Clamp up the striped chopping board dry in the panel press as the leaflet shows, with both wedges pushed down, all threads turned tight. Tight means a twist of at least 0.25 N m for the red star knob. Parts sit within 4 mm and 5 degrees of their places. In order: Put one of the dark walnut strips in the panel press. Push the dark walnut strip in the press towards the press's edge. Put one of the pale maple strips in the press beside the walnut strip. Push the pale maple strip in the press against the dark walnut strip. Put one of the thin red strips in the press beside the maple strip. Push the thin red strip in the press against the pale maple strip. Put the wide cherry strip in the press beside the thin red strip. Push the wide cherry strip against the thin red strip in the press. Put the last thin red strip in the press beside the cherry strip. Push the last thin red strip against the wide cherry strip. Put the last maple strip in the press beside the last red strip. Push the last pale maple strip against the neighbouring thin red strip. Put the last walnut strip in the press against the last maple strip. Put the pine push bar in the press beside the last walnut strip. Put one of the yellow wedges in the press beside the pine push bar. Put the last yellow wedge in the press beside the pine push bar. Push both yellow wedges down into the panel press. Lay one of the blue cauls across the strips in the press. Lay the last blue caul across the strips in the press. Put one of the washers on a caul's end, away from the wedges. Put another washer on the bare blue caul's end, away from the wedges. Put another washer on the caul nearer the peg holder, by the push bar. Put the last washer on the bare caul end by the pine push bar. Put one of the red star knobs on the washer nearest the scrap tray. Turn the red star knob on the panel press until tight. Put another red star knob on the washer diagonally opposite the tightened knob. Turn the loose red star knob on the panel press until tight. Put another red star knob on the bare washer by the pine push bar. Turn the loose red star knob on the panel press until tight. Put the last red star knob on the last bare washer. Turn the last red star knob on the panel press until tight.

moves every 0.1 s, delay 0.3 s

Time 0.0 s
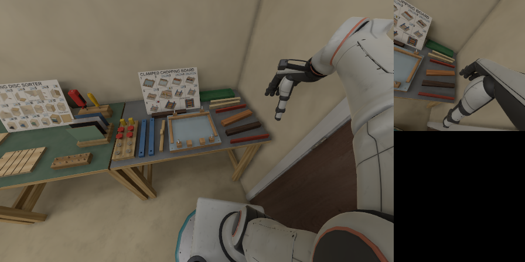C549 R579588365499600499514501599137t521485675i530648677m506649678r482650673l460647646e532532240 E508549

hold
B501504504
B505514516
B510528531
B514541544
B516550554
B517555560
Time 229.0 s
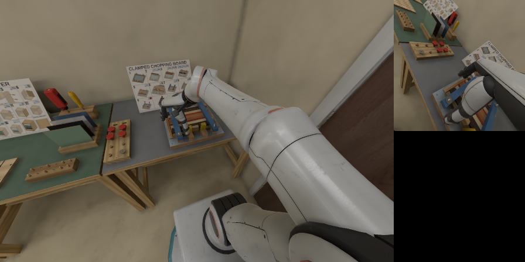C546 R468610363496600505422494563127t521494676i533640680m509644678r486557594l470555584e533535247 E481547

R452513486500492501500t500513500i500489500m500488500
R454513487500492501500t500511500i500489500m500488500
R453513486499491501500t500510500i500489500m500488500
R453513487499491501500t500509500i500489500m500488500
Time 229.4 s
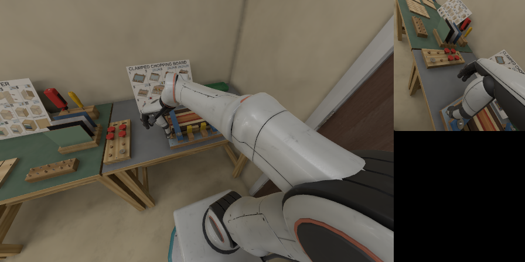C546 R448616357499600502415498553097t521511677i534630678m509628678r486557594l470555584e534533257 E481547

R453512487499492502500t500508500i500489500m500488500
R453513486499492502500t500508500i500488500m500488500
R455513487499492501500t500508500i500488500m500488500
R458512488499493501500t500509500i500487500m500488500
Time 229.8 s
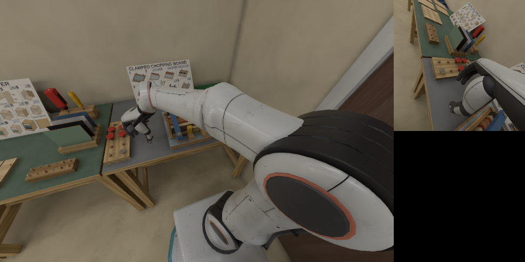C546 R428621352500600501409500542069t521524677i533615678m509613678r486557594l470555584e528531268 E481547

R467511491500494502500t500509500i500488500m500495500
R481512494500497502500t500502500i500494500m500495500
R493511497t500503500i500496500m500497500
Rt500500499m500498500
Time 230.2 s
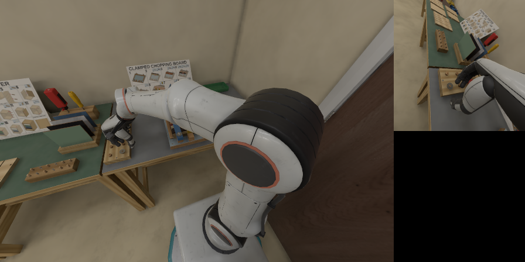C546 R409627346501600500405501531044t521534677i534600678m509598678r486557594l470555584e517531278 E481547

Rt500505499i500496499m500498499r500500497l500501498
R501499500500499501500t500502500i500499500m500499500r499500500l500501500
Rt500502500i500499499m500498499r499500500
R501500500500500500500t500504499i500498499m500497499r500501497l501500497
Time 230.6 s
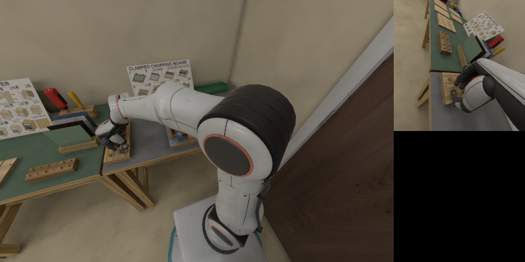C546 R403631344501600500404501528034t521538677i534593678m509593678r486557594l470555584e514532281 E481547

R502499500t500500501i500501500m500501500r500500501l501499501
Rt500499501
Rm500502501
Rr500500501
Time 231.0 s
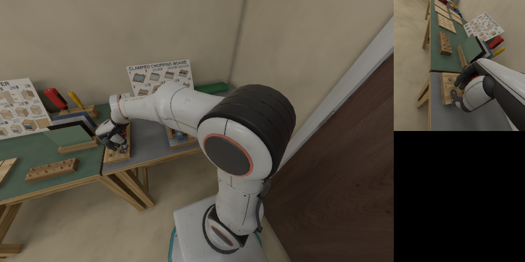C546 R403631344500600500404500528028t522542676i533590677m509591677r485557592l470556583e513532281 E481547

hold
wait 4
R502505499500500501500
R503511499501500502500
R502513499501500502500
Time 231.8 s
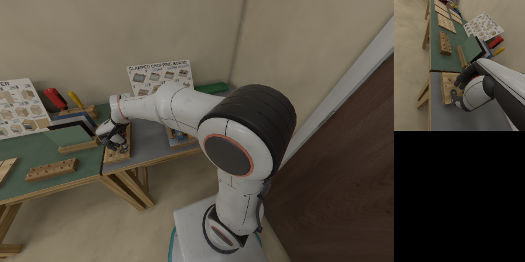C546 R404631344500600500404500528030t521541677i534592678m509592678r486557594l470555585e514532281 E481547

R502510499
R501505500
hold
hold
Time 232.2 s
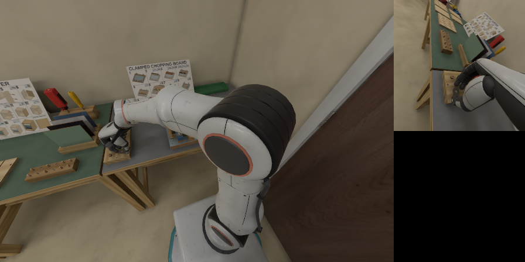C546 R404635344498600501404498528030t521541677i534592678m509592678r486557594l470555585e513532281 E481547

hold
Rt500506500i500495500m500494500
Ri500490500m500490500
Rt500506500i500495500m500495500
Rt500501500i500499500m500495500
Rt500505498i499499499m500500499r500500499l500501499
